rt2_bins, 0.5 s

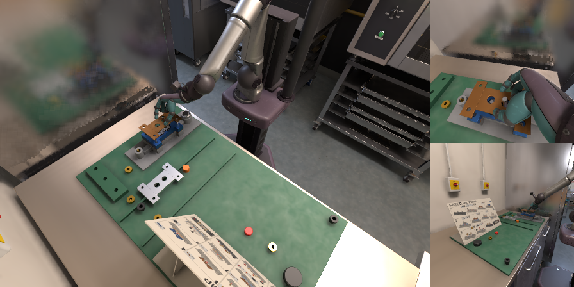R 495 -121 133, 62 1 -78, -5 -100 -5, 25, tips 12 19 124, 17 73 126, 6 45 63, -10 42 56, -22 42 51. Base. Camera 849 449 817, -47 -38 -79, -65 76 2

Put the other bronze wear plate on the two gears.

0 128 128 115 128 136 128 229 128 128 128 128 128 128 128 128 128 128 128 128 128 128 128 128 128 128
